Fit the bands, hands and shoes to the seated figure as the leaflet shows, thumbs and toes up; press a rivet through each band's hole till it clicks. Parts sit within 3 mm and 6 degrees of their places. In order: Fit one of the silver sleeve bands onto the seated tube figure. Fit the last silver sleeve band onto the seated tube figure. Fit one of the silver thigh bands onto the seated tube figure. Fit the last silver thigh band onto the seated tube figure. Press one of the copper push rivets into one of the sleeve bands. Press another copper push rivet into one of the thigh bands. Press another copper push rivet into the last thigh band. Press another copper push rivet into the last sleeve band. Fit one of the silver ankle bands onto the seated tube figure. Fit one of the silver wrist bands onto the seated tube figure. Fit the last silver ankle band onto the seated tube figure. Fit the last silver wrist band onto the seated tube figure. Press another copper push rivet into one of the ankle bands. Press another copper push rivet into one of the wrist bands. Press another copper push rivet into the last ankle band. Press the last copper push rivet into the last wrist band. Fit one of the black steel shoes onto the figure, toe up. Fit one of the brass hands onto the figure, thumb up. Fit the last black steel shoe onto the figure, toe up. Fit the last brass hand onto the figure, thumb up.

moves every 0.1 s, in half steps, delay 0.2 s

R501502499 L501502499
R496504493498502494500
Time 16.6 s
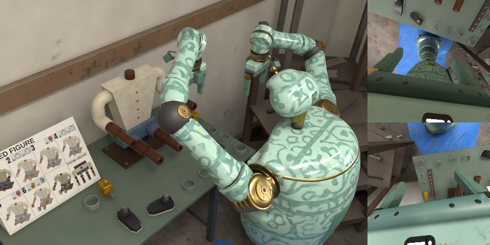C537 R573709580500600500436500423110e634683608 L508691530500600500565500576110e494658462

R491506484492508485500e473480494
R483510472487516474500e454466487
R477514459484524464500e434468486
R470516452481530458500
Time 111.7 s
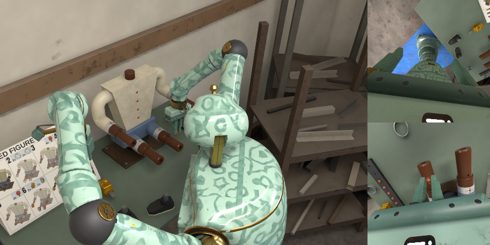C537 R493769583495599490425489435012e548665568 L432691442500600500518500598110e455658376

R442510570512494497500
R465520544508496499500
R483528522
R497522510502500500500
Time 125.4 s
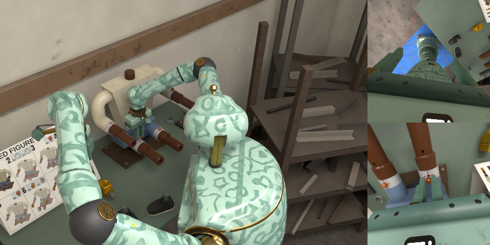C537 R457775580499600499429499429012e523690581 L432691442500600500518500598110e455658376

R500510500
R502512500
R502512498
R500512498
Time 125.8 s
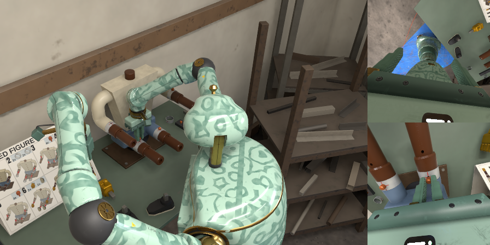C537 R457777580499600499429499429012e522691581 L432691442500600500518500598110e455658376

R500510500
R500510500
R500508500
hold
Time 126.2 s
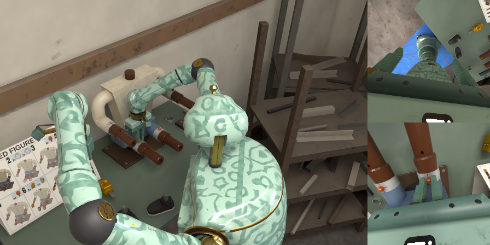C537 R457779580499600499429499429012e521691581 L432691442500600500518500598110e455658376

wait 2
R502506500
R502508498
R502512498
R502518498500500500500
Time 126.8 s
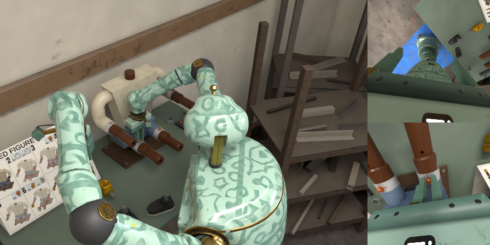C537 R457779580499600499429499429012e521691582 L432691442500600500518500598110e455658376

R502522500
R500522498
R500522498
hold
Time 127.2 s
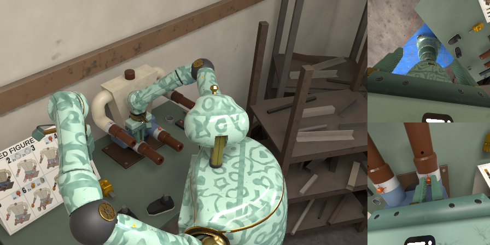C537 R457780580498600500429499429012e521692582 L432691442500600500518500598110e455658376

hold
R502506500
R502498500
R500496498
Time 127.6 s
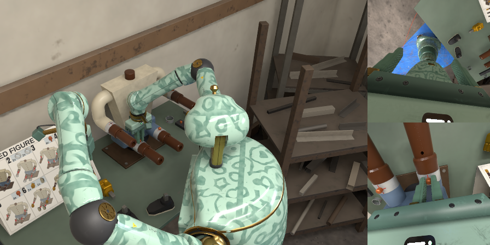C537 R457780580499600500429499429012e521692581 L432691442500600500518500598110e455658376

hold
hold
hold
R500494498500500500510
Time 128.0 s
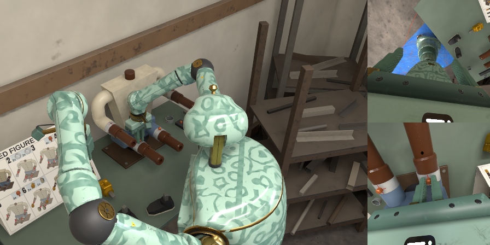C537 R457780580499600499429499429012e521692582 L432691442500600500518500598110e455658376

R500492500
R502492500
R502488500
R502474500
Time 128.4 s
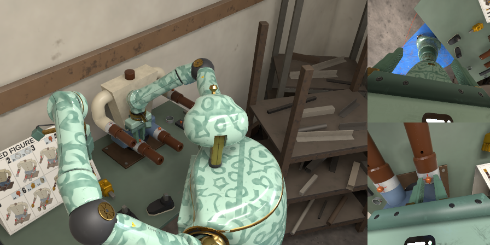C537 R457779580499600499429499429022e521691581 L432691442500600500518500598110e455658376

R502462500
R502472498
hold
hold
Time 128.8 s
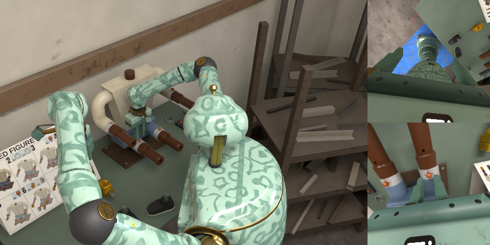C537 R457773580498600499429498429022e524689581 L432691442500600500518500598110e455658376

hold
R513490512502510498500
R525474525504524496500
R542456539507538493500
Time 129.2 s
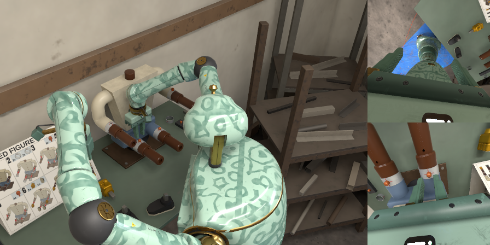C537 R457772580499600499429499430022e524689581 L432691442500600500518500598110e455658376

R557444551509548491500e545472493
R566434558509554493500e554458486
R576430561508560497500
R581430564510562501500
